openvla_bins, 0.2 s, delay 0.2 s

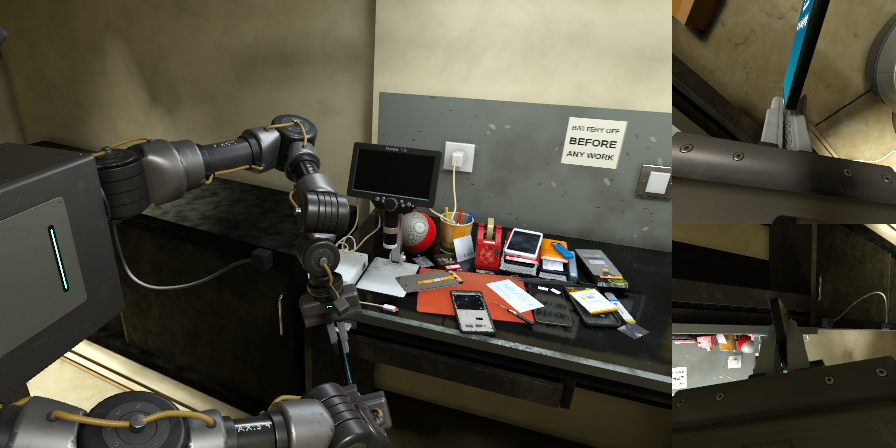R 28 308 893, 1 8 100, -97 24 -1, 8. L 10 245 1026, 22 92 34, -97 24 -2, 5. Camera 1400, 0 -91 -42

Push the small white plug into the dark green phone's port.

128 128 128 128 128 128 0 128 128 128 128 128 129 0
